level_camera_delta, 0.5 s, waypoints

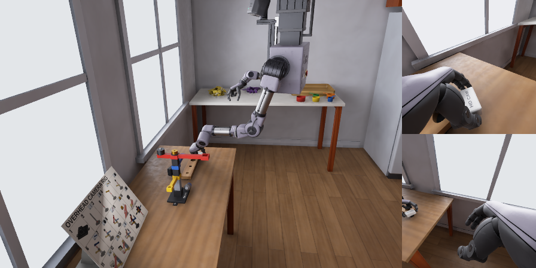R 232 598 2153, -13 88 -45, -96 0 27, 48, tips 15 16 124, 23 78 126, 5 79 125, -11 40 66, -27 38 59. L -48 857 1726, 24 90 35, 83 0 -56, 61, tips 15 -11 125, 24 -87 126, 5 -86 125, -11 -40 66, -27 -38 59. Base. Camera 897, -2 38 92, 100 5 0

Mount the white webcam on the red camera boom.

R500500500500500500501t500500500i501500500r500500499l500500500 L500500500500500500479t500496500i499506500m500507500r500500500l500500501 B500500500
